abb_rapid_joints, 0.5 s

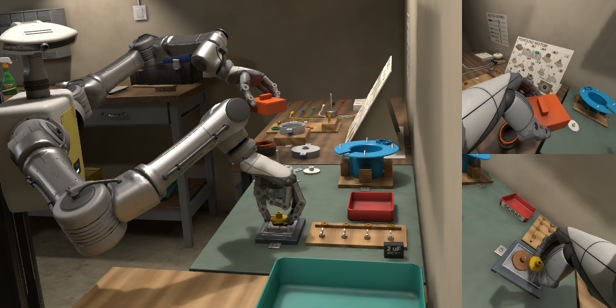R joints 36 74 -12 104 -123 89 -134, 604 -429 47, 0 0 -100, 93 -37 0, 31, tips 15 27 134, 25 74 136, 6 75 135, -11 44 67. L joints 98 72 -79 103 -108 52 -74, 689 147 194, 30 -60 -74, -89 -45 0, 67, tips 12 -9 134, 25 -92 135, 6 -93 135, -11 -93 131. Torso joints 533. Camera 399 -1540 496, 10 96 -26, 99 -12 -8
T_ROB_R: MoveAbsJ [36.2,73.9,-12.5,104.5,-123.5,89.3,-133.6], vmax, fine, tool0;
T_ROB_R: g_MoveTo 31.3;
T_ROB_R: Set_thumb [14.7,27.1,134.4];
T_ROB_R: Set_index [25.5,74.5,135.5];
T_ROB_R: Set_middle [6.4,74.6,134.8];
T_ROB_R: Set_ring [-10.8,43.5,66.9];
T_ROB_L: MoveAbsJ [97.7,72.4,-78.5,103.3,-108.3,52.1,-74.2], vmax, fine, tool0;
T_ROB_L: g_MoveTo 67.4;
T_ROB_L: Set_thumb [11.8,-9.1,134.0];
T_ROB_L: Set_index [24.9,-92.4,135.3];
T_ROB_L: Set_middle [6.2,-93.0,135.4];
T_ROB_L: Set_ring [-10.7,-93.2,131.4];
Set_torso [532.9];

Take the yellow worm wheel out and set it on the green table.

T_ROB_R: MoveAbsJ [43.2,71.9,-15.2,103.1,-123.7,93.7,-132.9], vmax, fine, tool0;
T_ROB_R: g_MoveTo 16.4;
T_ROB_R: Set_thumb [14.6,35.9,132.5];
T_ROB_R: Set_index [24.7,69.6,134.6];
T_ROB_R: Set_middle [6.3,71.7,134.2];
T_ROB_R: Set_ring [-10.8,44.9,62.0];
T_ROB_L: MoveAbsJ [97.7,72.4,-78.5,103.3,-108.3,52.1,-74.3], vmax, fine, tool0;
T_ROB_L: g_MoveTo 52.8;
T_ROB_L: Set_thumb [14.8,-61.1,119.1];
T_ROB_L: Set_index [22.9,-60.8,130.1];
T_ROB_L: Set_middle [6.5,-77.5,132.9];
T_ROB_L: Set_ring [-10.2,-86.1,130.5];
